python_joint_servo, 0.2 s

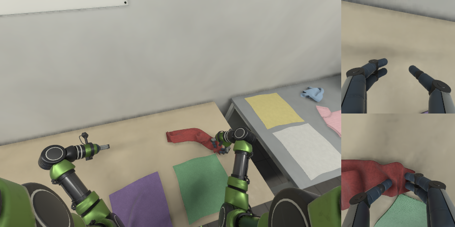R joints 20 -1 107 37 -91 115, 471 -291 797, -1 -1 -100, -63 -78 1, 26, tips 0 -21 144, 12 22 145, -12 22 146. L joints 45 -7 125 58 -111 76, 419 371 900, 46 0 -89, 23 -97 12, 45, tips 0 32 146, 12 -31 147, -12 -31 146. Torso joints 599. Base. Head 0 52. Camera 107 1 1599, 62 0 -78, 0 -100 0
right.servo_j([0.343, -0.020, 1.863, 0.643, -1.581, 2.003])
right.gripper.move(0.026)
right.move_thumb(0.000, -0.021, 0.144)
right.move_index(0.012, 0.022, 0.145)
right.move_middle(-0.012, 0.022, 0.146)
left.servo_j([0.783, -0.128, 2.184, 1.014, -1.939, 1.322])
left.gripper.move(0.045)
left.move_thumb(0.000, 0.032, 0.146)
left.move_index(0.012, -0.031, 0.147)
left.move_middle(-0.012, -0.031, 0.146)
torso.move(0.599)
base.move(0.000, 0.000, 0.000)
head.move(0.001, 0.900)

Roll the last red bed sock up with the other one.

right.servo_j([0.342, -0.021, 1.861, 0.641, -1.578, 2.003])
right.gripper.move(0.000)
right.move_thumb(0.000, 0.000, 0.135)
right.move_index(0.012, 0.004, 0.140)
right.move_middle(-0.012, 0.004, 0.140)
left.servo_j([0.784, -0.128, 2.185, 1.014, -1.940, 1.323])
left.move_thumb(0.000, 0.031, 0.146)
left.move_index(0.012, -0.030, 0.147)
left.move_middle(-0.012, -0.030, 0.146)
head.move(0.004, 0.901)
